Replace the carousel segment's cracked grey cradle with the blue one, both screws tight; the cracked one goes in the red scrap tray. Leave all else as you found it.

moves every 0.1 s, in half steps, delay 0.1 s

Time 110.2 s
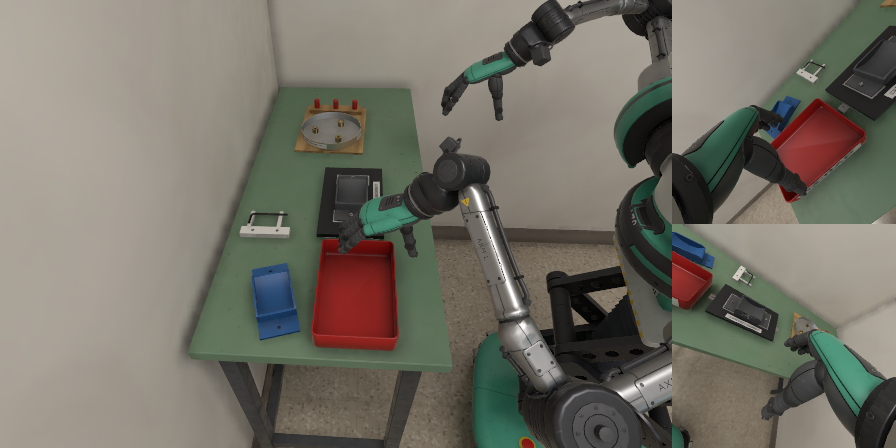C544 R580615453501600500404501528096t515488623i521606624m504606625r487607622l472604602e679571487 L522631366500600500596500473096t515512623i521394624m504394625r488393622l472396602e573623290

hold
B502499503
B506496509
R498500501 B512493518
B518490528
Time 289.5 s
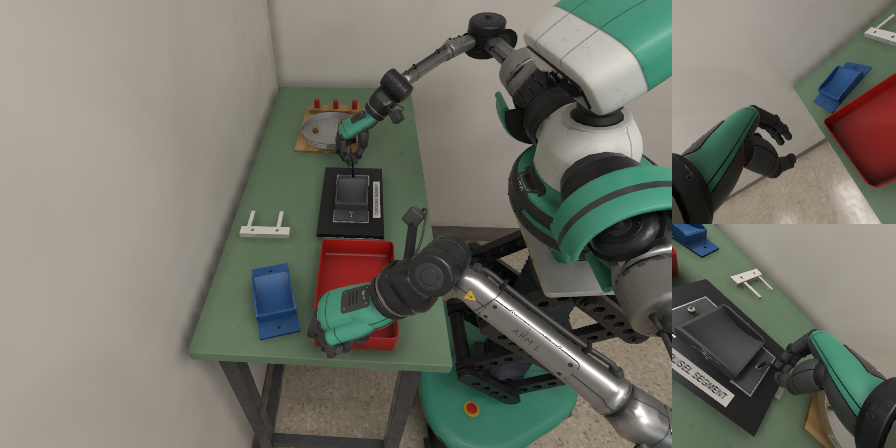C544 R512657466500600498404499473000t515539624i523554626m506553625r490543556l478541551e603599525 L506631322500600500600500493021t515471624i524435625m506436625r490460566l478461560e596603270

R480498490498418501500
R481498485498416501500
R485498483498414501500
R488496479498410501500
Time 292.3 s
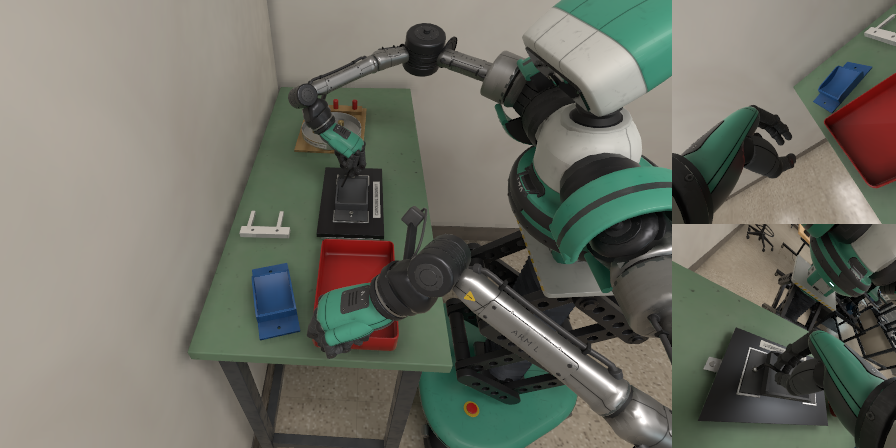C544 R511654451503600501593498463000t514538624i523553625m506553625r490543556l478541551e556595494 L506631321500600500600500493021t515471624i524435625m506436625r490460566l478461560e596603270

R484494517499602498500e545496556
R484492521500614500500e566500572
R488492526498616501500e582498578
R496494529498616501500e595498576
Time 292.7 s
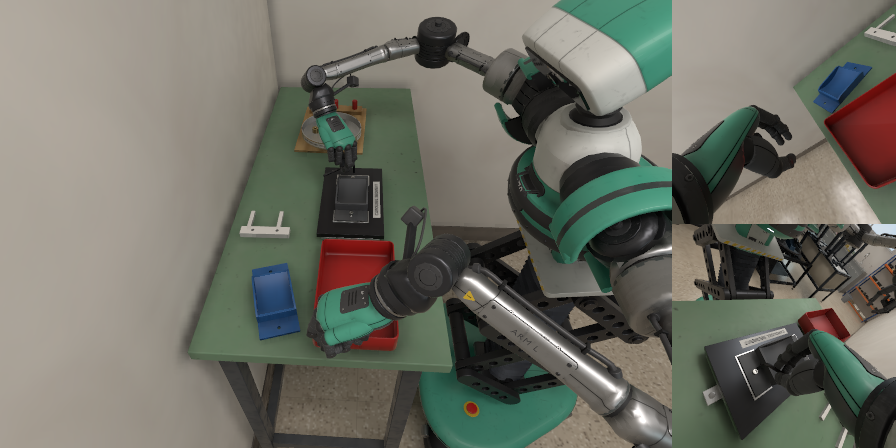C544 R507653455503600500543498410000t514538624i523553625m506553625r490543556l478541551e565595505 L505631322500600500600500493021t515471624i524435625m506436625r490460566l478461560e596603270

R501492530498616501500e606502571
R509494527498614501500t502516494i498492497m500493497e607502561
R514498524498608501500
R516498519498600501500
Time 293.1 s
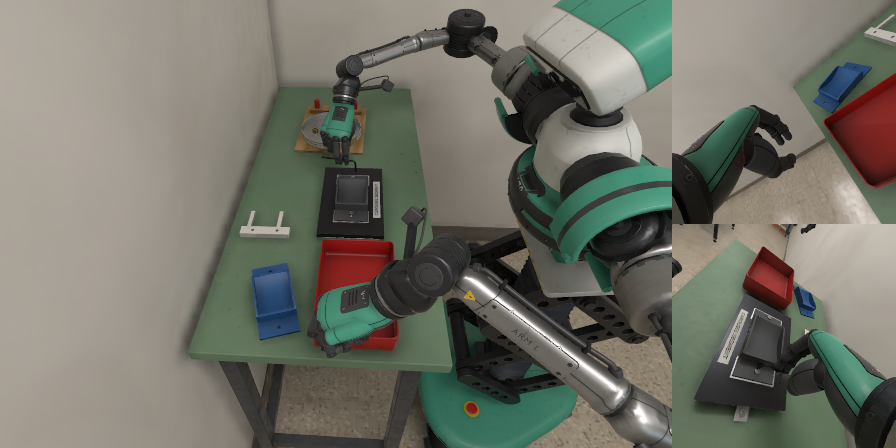C544 R508652461502600498460499408000t514538624i523553625m506553626r490543556l478541551e586595519 L506631322500600500600500493021t515471624i524435625m506436625r490460566l478461560e596603270

R519498515498590501500
R521498512498586501500
R522500509500586500500
R523500507500586500500
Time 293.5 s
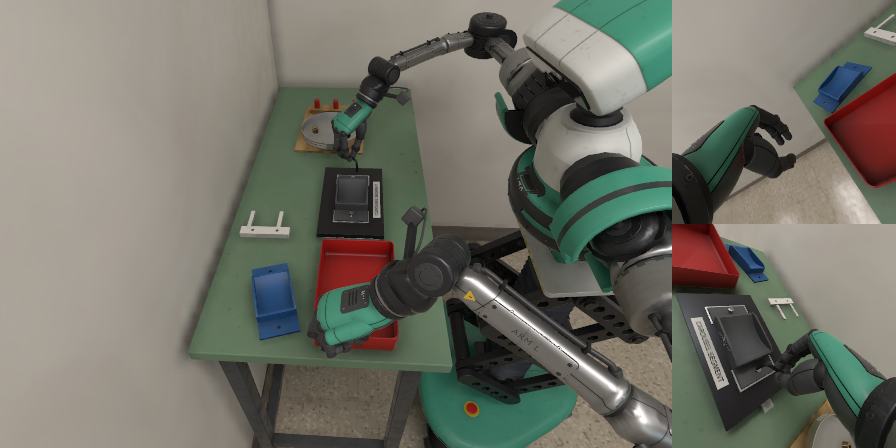C544 R512652464499600496412498453000t514538624i523553625m506554626r490543556l478541551e603599524 L506631322500600500600500493021t515471624i524435625m506436625r490460566l478461560e596603270

R524500504500590500500
R529500499499596498500
R529500495501602497500
R528502489501608497500
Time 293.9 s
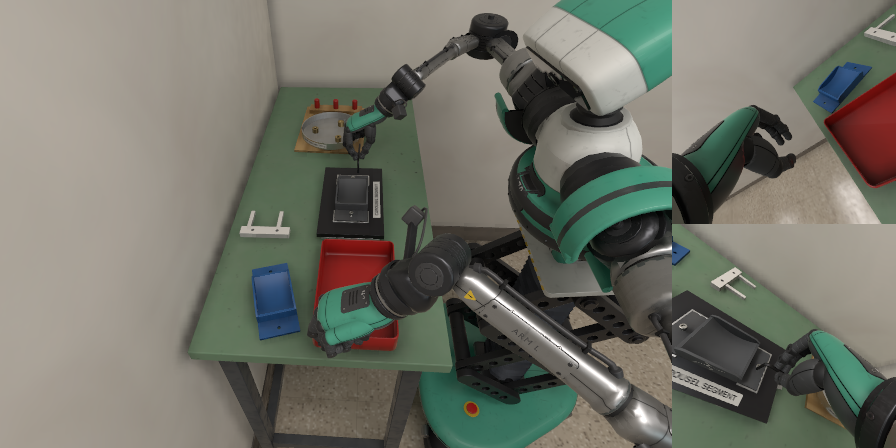C544 R518652465497600497402498520000t514538624i523553625m506554626r490543556l478541551e604599525 L506631322500600500600500493021t515471624i524435625m506436625r490460566l478461560e596603270

R529502482501614497500
R526502476501616497500e370454430
R521500474503610496500e382460422
R515498477502586495500e416466432
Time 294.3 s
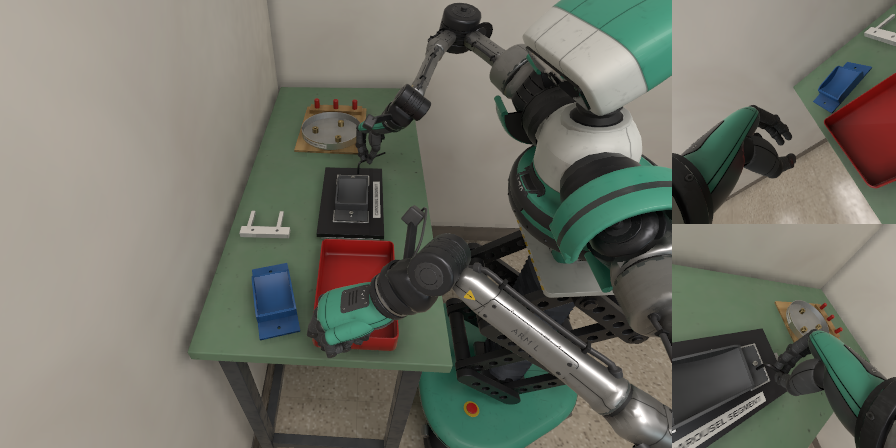C544 R523652461495600499449498586000t514538624i523553625m506554626r490543556l478541551e581591516 L506631322500600500600500493021t515471624i524435625m506436625r490460566l478461560e596603270

R510500484502556495500e451464450
R505498493503528496500e478472473
R504498498
hold
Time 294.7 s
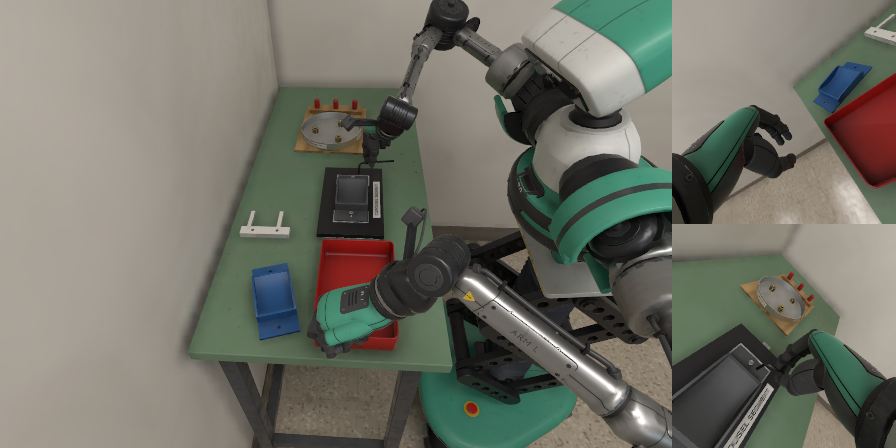C544 R524652458496600502483497598000t514538624i523553625m506554626r490543556l478541551e569584505 L506631322500600500600500493021t515471624i524435625m506436625r490460566l478461560e596604270

hold
R500500500499500498500
hold
hold
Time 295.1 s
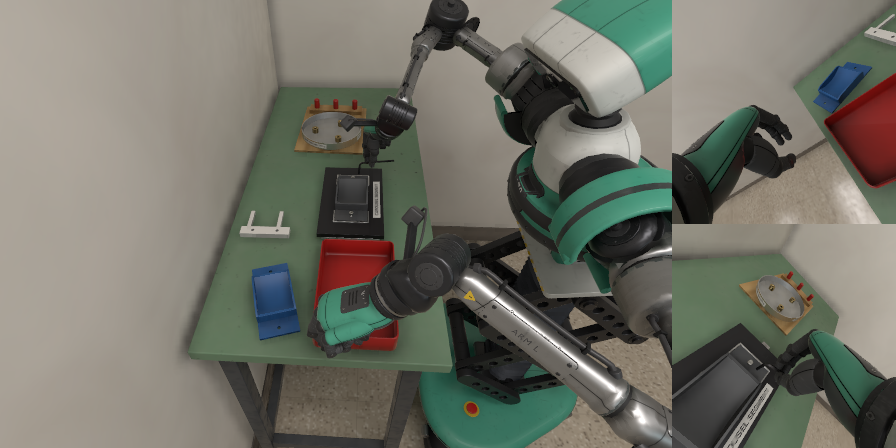C544 R524652458497600502483498598000t514538624i523553625m506554626r490543556l478541551e569584505 L506631322500600500600500493021t515471624i524435625m506436625r490460566l478461560e596604270

R488510503505502497500t502516494i499492497m499492496e489490487
R477520507510502493500e477484471
R478516504508502494500e482486477
R487510502
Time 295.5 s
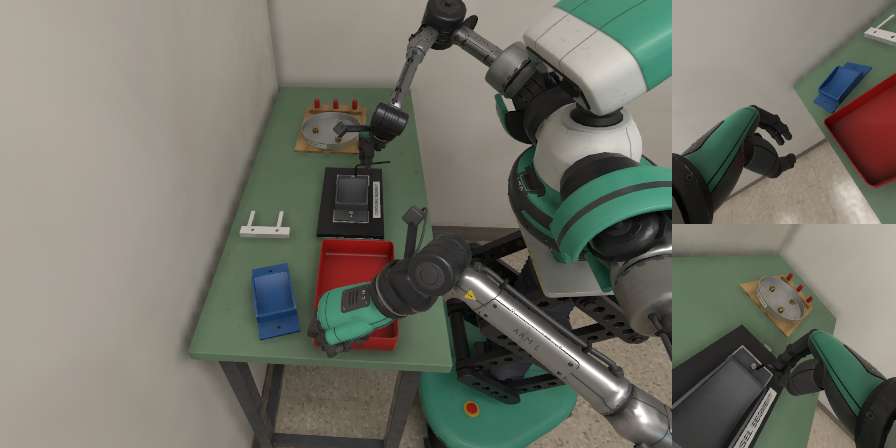C544 R521654460500600506484494598000t514538624i523553625m506554626r490543556l478541551e567582502 L506631322500600500600500493021t515471624i524435625m506436625r490460566l478461560e596603270

R496504502502500499500
hold
hold
R500498500
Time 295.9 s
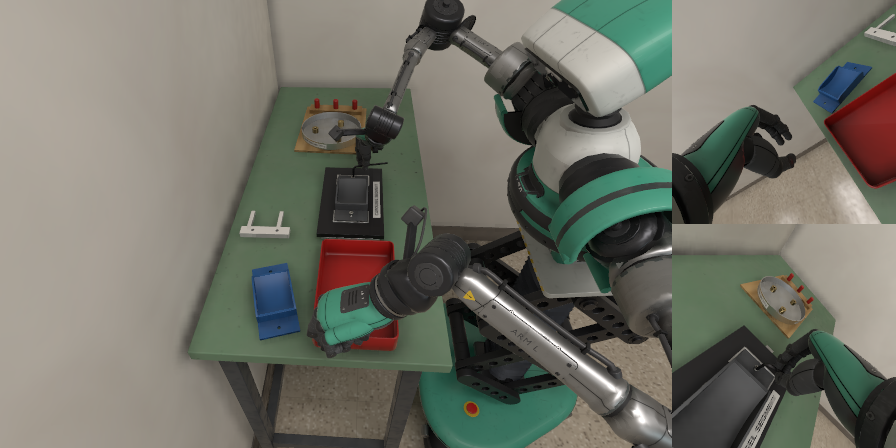C544 R521655460501600507484493598000t514538624i524553625m506554626r490543556l478541551e565582500 L506631322500600500600500493021t515471624i524435625m506436625r490460566l478461560e596604270

hold
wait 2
R501500502
R502502504
hold
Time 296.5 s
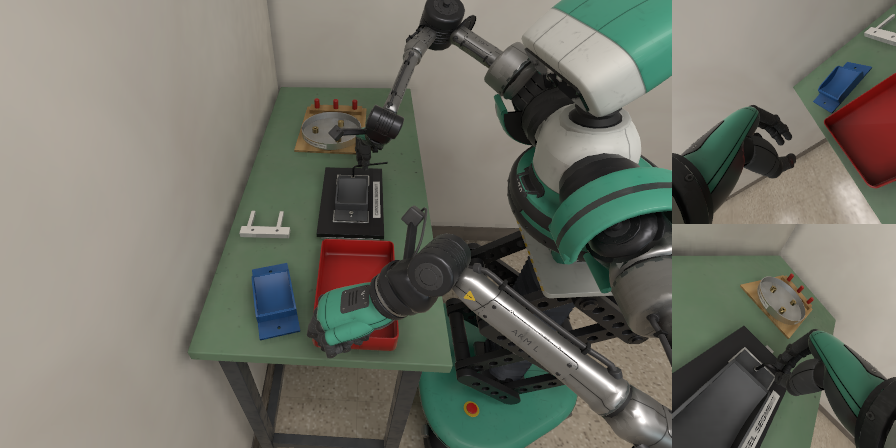C544 R520655460501600507484493598000t514538624i524553625m506554626r490543556l478541551e565582500 L506631322500600500600500493021t515471624i524435625m506436625r490460566l478461560e596604270

R501502502
R501502497500506500500
R503502496500510500500
R500500500500500500500
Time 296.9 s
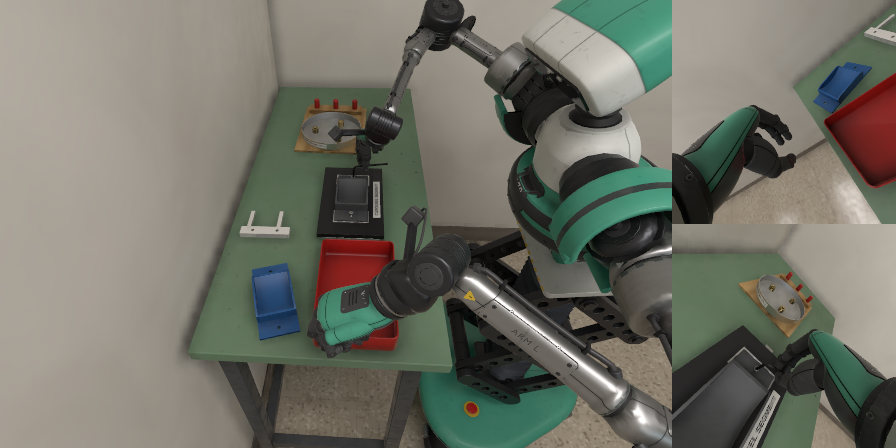C544 R521656460501600507487493599000t514538624i524553625m506554626r490543556l478541551e565582500 L506631322500600500600500493021t515471624i524435625m506436625r490460566l478461560e596604270

R499500503500492500500t503516494m500491495
R502500499500504500500
R502500495500516500500
R499502498500502500500
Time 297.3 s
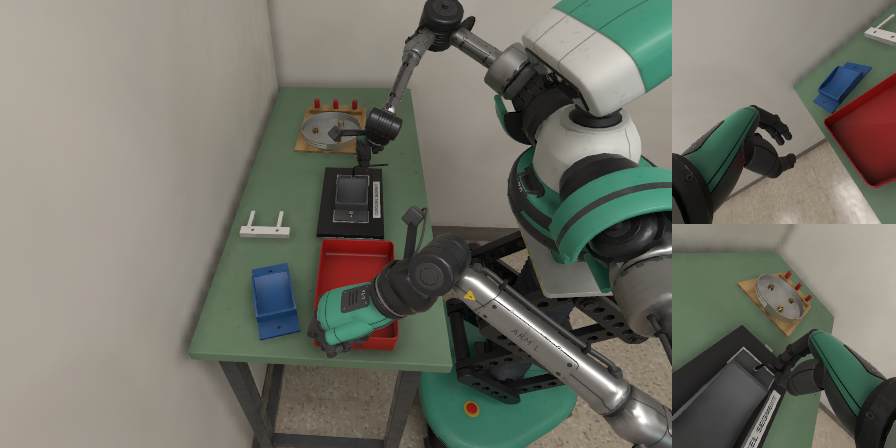C544 R521656460501600507489493599000t515538624i524553625m507553626r490543556l478541551e565582500 L506631322500600500600500493021t515471624i524435625m506436625r490460566l478461560e596604270

R498502505500482500500
R500502504500494500500
R501500497500514500500
R500500496500508500500
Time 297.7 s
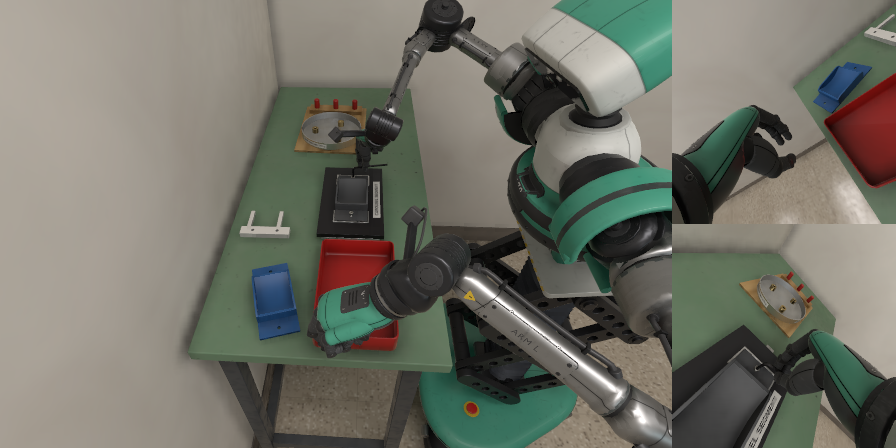C544 R521657460501600507487493599000t515538624i524553625m507553625r490543556l478541551e565583500 L506631322500600500600500493021t515471624i524435625m506436625r490460566l478461560e596604270

R498500501500488500500
R499498507500476500500
R499498507501474502500e515494513
R500500504501484502500
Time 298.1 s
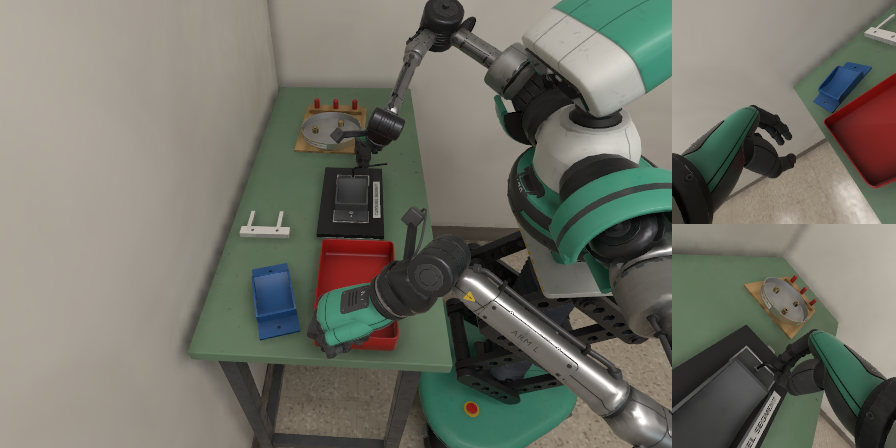C544 R520657461501600507478493597000t515538624i524553625m507553625r490543556l478541551e566583501 L506631322500600500600500493021t515471624i524435625m506436625r490460566l478461560e596604270

hold
R500500500
hold
hold
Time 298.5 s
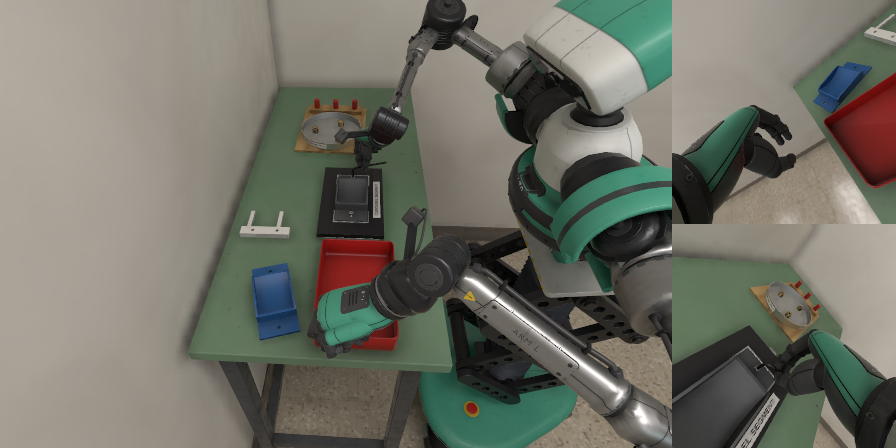C544 R520657461500600508473493596000t515538624i524553625m507553625r490543556l478541551e567582502 L506631322500600500600500493021t515471624i524435625m506436625r490460566l478461560e596603270

hold
R498500505500482500500
R496500511500458500500
R493500517499434503500e560500551
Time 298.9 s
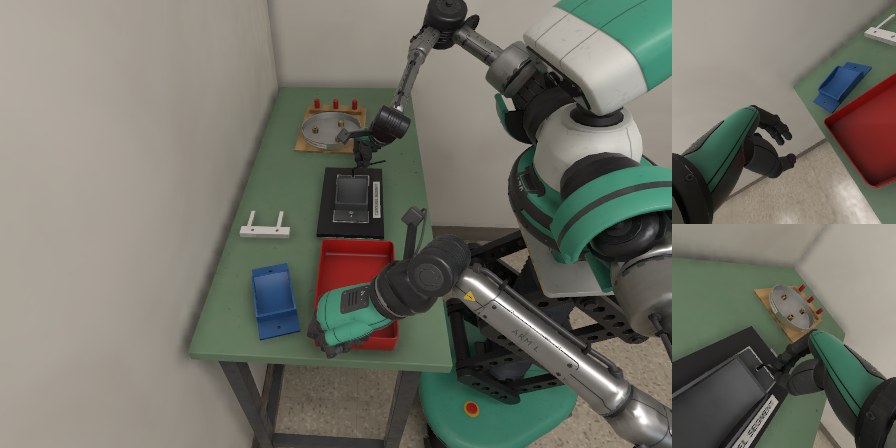C544 R520657462499600508464493593000t515538624i524553625m507553625r490543556l478541551e568583503 L506631321500600500600500493021t515471624i524435625m506436625r490460566l478461560e596603270

R489500519497418504500e581526567
R485500516497410504500e598566579
R481498516499408503500e608574572
R480500514499406503500e609560551
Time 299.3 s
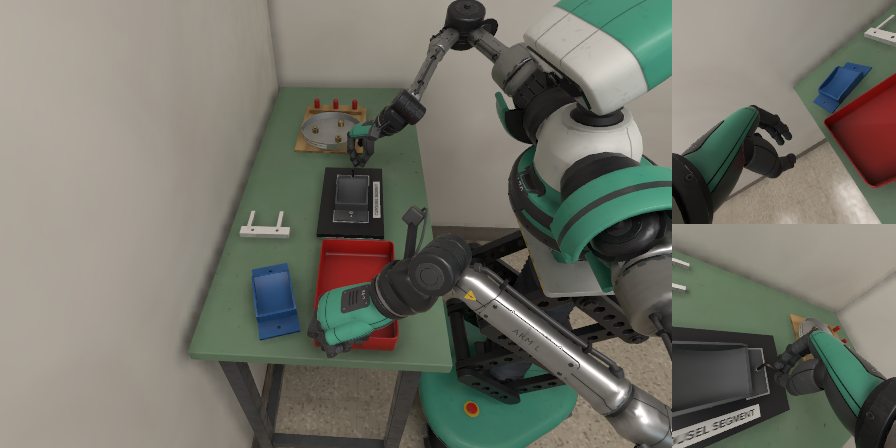C544 R517657465495600504417494556000t515538624i524553625m507553625r490543556l478541551e584589517 L506631322500600500600500493021t515471624i524435625m506436625r490460566l478461560e596603270

R479500508499406503500e596550533
R479498503499408503500e570538520
R479498502496412502500e543526510
R479498497496416500500
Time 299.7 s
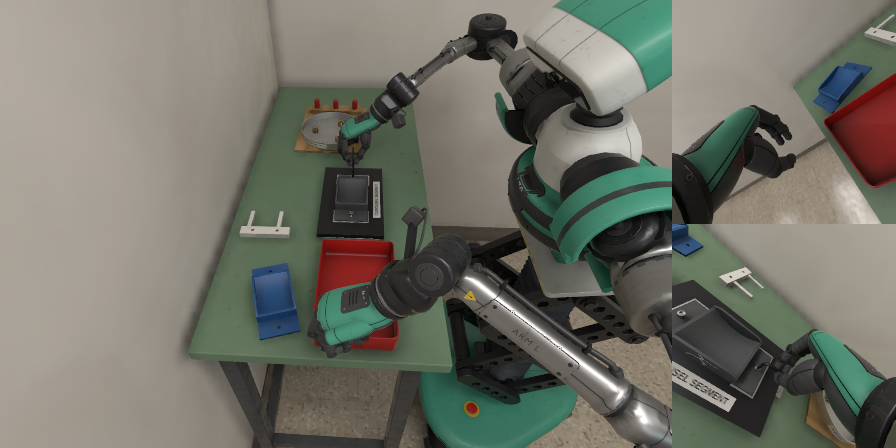C544 R512657466494600499402494482000t516538624i524554626m507553625r490543556l478541551e605600525 L506631322500600500600500493021t515471624i524435625m506436625r490460566l478461560e596603270

R479498494496420500500
R480498492496422502500m499493497
R483498488498422501500
R483498484497418499500
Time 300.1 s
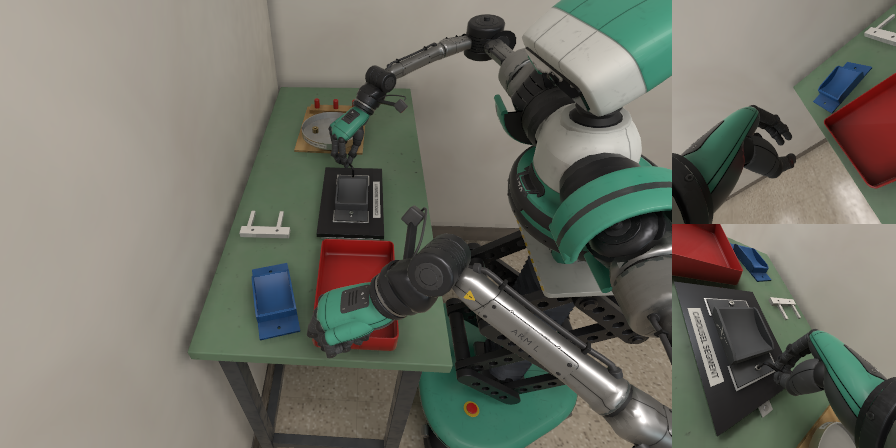C544 R509657465496600495423494436000t516538624i524554626m507553625r490543556l478541551e602600525 L506631322500600500600500493021t515471624i524435625m506436625r490460566l478461560e596603270

R486498480497412499500
R488496475497408499500
R493496472499406498500
R498498472500406500500
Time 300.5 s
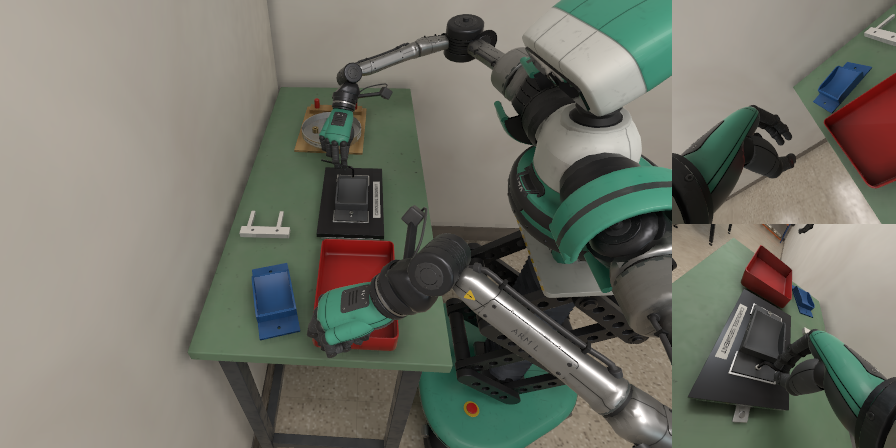C544 R506657461501600493478494403000t516538624i524554626m507553625r490543556l478541551e587598520 L506631322500600500600500493021t515471624i524435625m506436625r490460566l478461560e596604270

R502498472500406500500
R507498474500406500500e418502437
R512500474500406500500e422498431
R514500478502408499500e433494430
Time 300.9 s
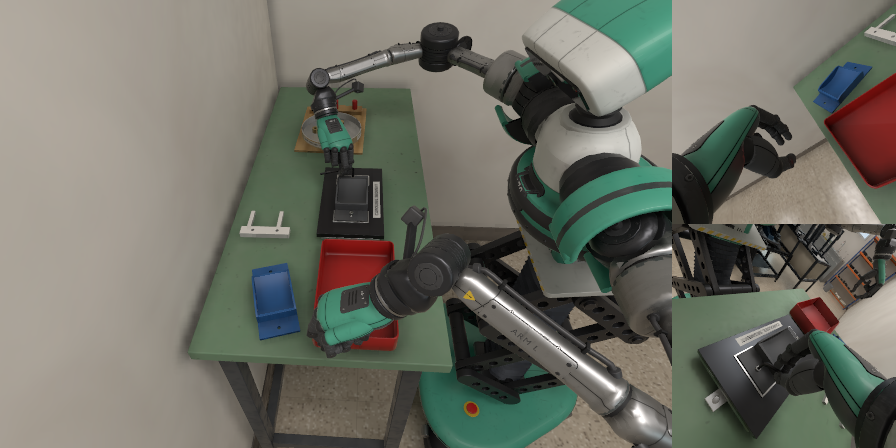C544 R507657455504600495546493411000t516538624i524554626m507553625r490543556l478541551e569599508 L506631322500600500600500493021t515471624i524435625m506436625r490460566l478461560e596604270

R518500482502408499500e444494434
R520500486502412499500t501516494e460490444
R517500489502430499500e470490457
R511500495502452499500e482492471
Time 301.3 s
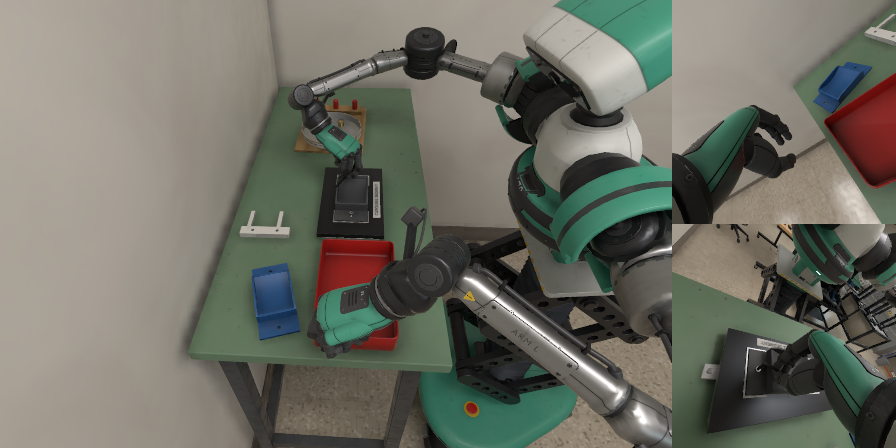C544 R510657452507600499591493458000t515538624i524554626m507553626r490543556l478541551e557598495 L506631321500600500600500493021t515471624i524435625m506436625r490460566l478461560e596603270

R506500499502476499500e494496487
hold
hold
hold
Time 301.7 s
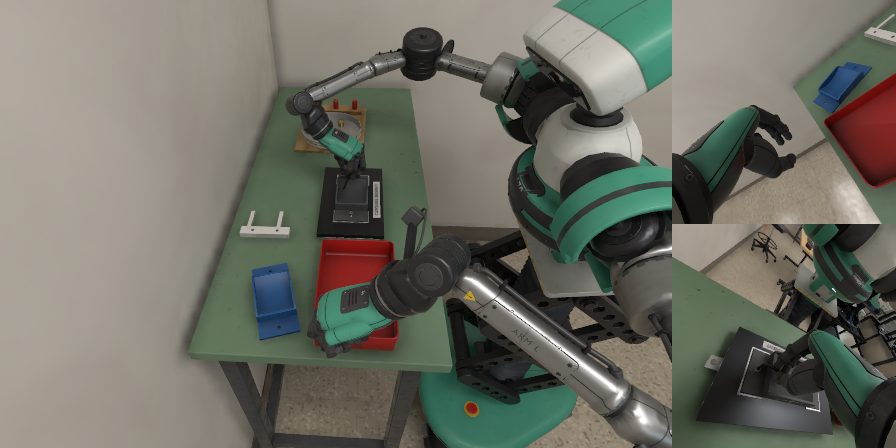C544 R511657452508600501596493473000t515538624i524554626m507553626r490543556l478541551e555597491 L506631322500600500600500493021t515471624i524435625m506436625r490460566l478461560e596603270

hold
R502498499
R502494499
R500492500
R500488500
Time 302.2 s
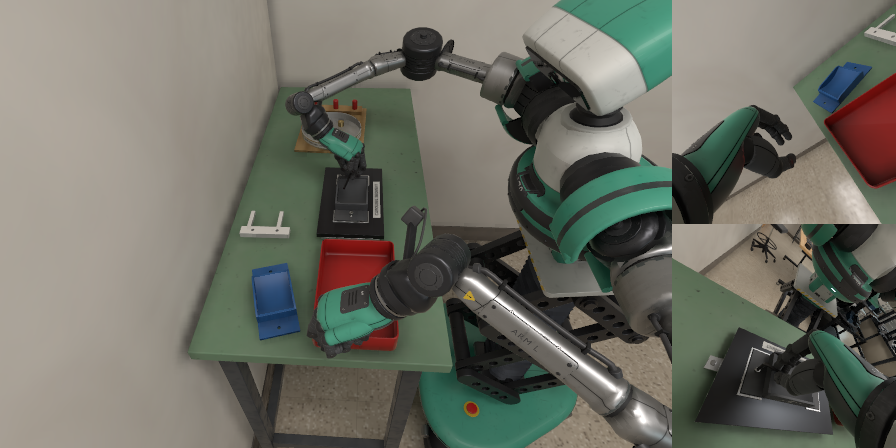C544 R511656452508600501596493473000t515538624i524554626m507553626r490543556l478541551e555597491 L506631322500600500600500493021t515471624i524435625m506436625r490460566l478461560e596603270

R500486500500504500500
R496488502500522500500
R491490504500546500500
R486492511500576500500e533498544
